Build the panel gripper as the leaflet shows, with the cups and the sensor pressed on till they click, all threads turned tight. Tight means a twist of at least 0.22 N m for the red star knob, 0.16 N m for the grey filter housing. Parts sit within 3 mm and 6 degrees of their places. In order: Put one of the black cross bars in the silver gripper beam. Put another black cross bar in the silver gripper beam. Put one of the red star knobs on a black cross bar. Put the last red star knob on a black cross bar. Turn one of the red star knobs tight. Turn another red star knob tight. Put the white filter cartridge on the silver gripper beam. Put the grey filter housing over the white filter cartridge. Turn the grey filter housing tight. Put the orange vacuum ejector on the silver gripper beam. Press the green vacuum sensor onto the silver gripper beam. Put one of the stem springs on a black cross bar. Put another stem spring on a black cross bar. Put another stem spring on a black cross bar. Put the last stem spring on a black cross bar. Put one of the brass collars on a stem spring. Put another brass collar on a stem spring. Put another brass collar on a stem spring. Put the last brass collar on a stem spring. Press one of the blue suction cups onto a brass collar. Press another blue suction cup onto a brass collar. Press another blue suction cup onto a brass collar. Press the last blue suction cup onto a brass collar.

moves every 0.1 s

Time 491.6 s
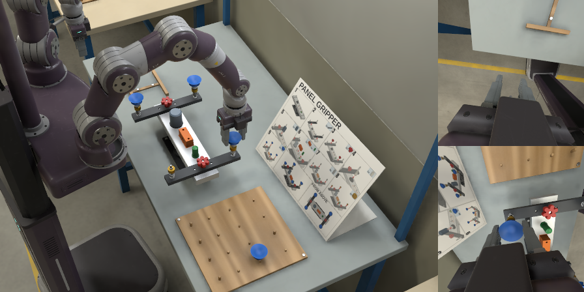C548 R508821554500600500411500455047e470708534 L373819659500600499540499408037e369699629

R499502499
R500501499
hold
hold
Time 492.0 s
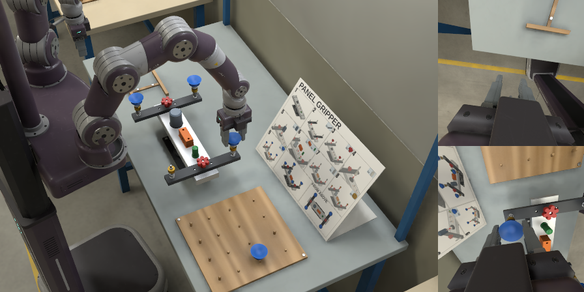C548 R508821554500600500411500455047e470709535 L373819659500600499540499408037e369699629

R500503499
R500506499
R500507499
R500509499
hold
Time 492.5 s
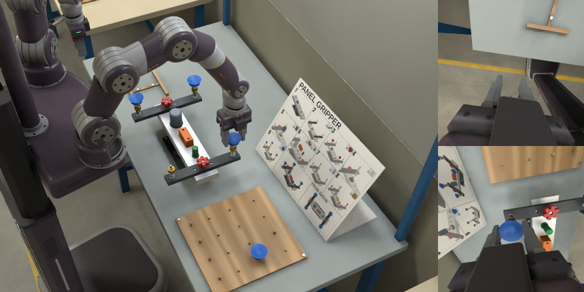C548 R508822554500600500411500455047e470709535 L373819659500600499540499408037e369699629

R500507499
R500503499500501500500
R500498499
R500497499501500500500
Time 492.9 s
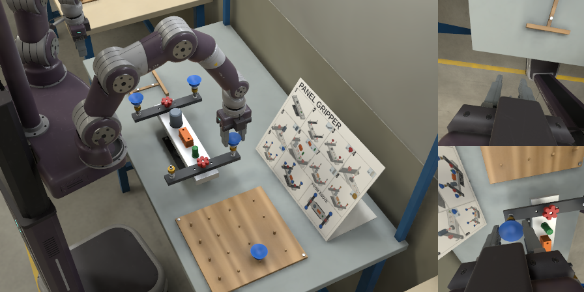C548 R508822554500600500410500455047e470709535 L373819659500600499540499408037e369699629

hold
hold
R500497499500500500514
hold
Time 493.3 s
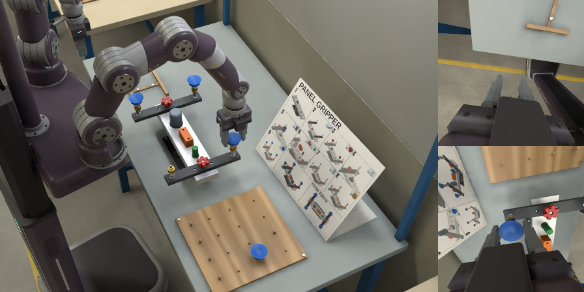C548 R508821554500600501411500455061e470708534 L373819659500600499540499408037e369699629

hold
hold
R499499499
R499493499
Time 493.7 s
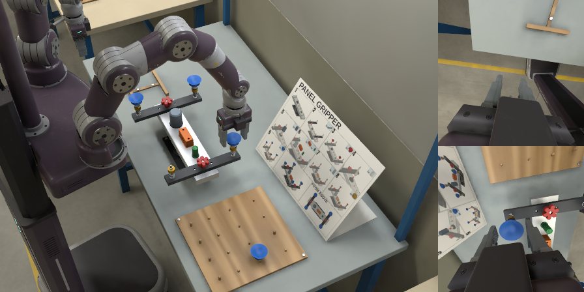C548 R508821554500600500411500455061e469708534 L373819659500600499540499408037e369699629

R500486497500499500500
R502481487500493500500
R505480474500488500503
R508492461500486500500
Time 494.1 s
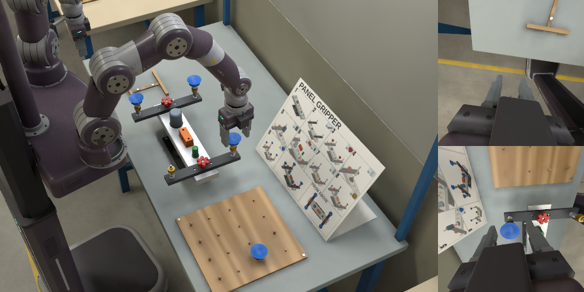C548 R509814548501600501415501447064e467703530 L373819659500600499540499408037e369699629

R510506452500485500500
R510515448500486500500
R510519449499488500500
R510520449499488500500
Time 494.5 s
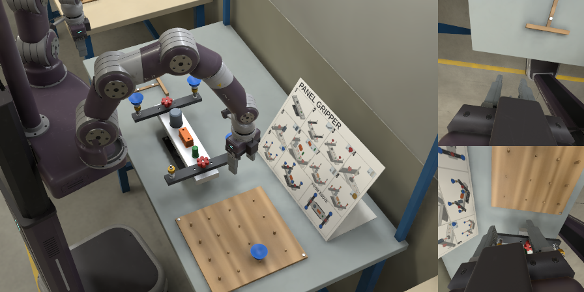C548 R514820525500600501429501429064e472706519 L373819659500600499540499408037e369699629

R510520449499488499500
R509520449499488499500
R509520450499488499500
R510521450499488500500
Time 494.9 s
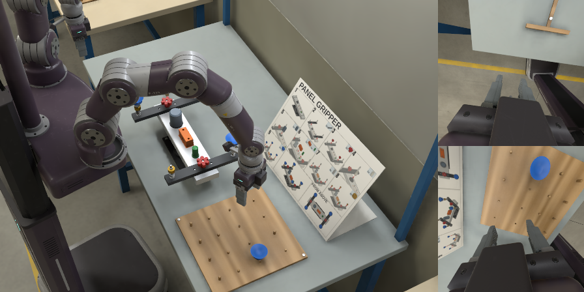C548 R519829503501600501444501417064e478712507 L373819659500600499540499408037e369699629

R510521449499488500500
R510520449499488499500
R510520450499488499500
R508521454499489499500
